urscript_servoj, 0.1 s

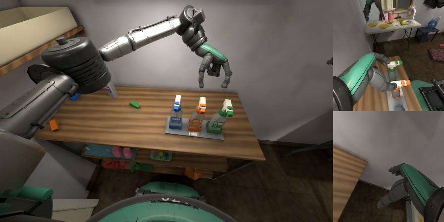R joints 68 88 -39 97 80 -77 18, 490 -499 351, 0 0 -100, 99 -17 0, 96, tips 15 -12 123, 21 106 124, 4 106 125, -13 107 122, -28 104 102. L joints 95 6 -83 54 130 -79 -26, 471 -120 286, -53 -6 -85, -11 99 0, 66, tips 15 -8 125, 23 -90 125, 6 -90 125, -10 -40 66, -21 -39 60. Torso joints 258. Base. Camera 128 8 544, 62 8 -78, 11 -99 -1
servoj([1.1847, 1.5294, -0.6871, 1.6862, 1.3990, -1.3438, 0.3098]) # right
rq_move(0) # right
set_thumb([0.015, -0.012, 0.123]) # right
set_index([0.021, 0.106, 0.124]) # right
set_middle([0.004, 0.106, 0.125]) # right
set_ring([-0.013, 0.107, 0.122]) # right
set_little([-0.028, 0.104, 0.102]) # right
servoj([1.6646, 0.1019, -1.4443, 0.9498, 2.2711, -1.3872, -0.4618]) # left
rq_move(78) # left
set_thumb([0.015, -0.008, 0.125]) # left
set_index([0.023, -0.090, 0.125]) # left
set_middle([0.006, -0.090, 0.125]) # left
set_ring([-0.010, -0.040, 0.066]) # left
set_little([-0.021, -0.039, 0.060]) # left
set_torso([0.258])
set_base([0.000, 0.000, 0.0000])

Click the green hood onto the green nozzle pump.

servoj([1.1819, 1.5317, -0.6890, 1.6868, 1.3999, -1.3399, 0.3097]) # right
servoj([1.6534, 0.3338, -1.4498, 1.1355, 2.2385, -1.3329, -0.4046]) # left
rq_move(121) # left
set_thumb([0.015, -0.015, 0.125]) # left
set_index([0.023, -0.077, 0.125]) # left
set_middle([0.006, -0.078, 0.125]) # left
set_base([0.000, 0.000, -0.0001])
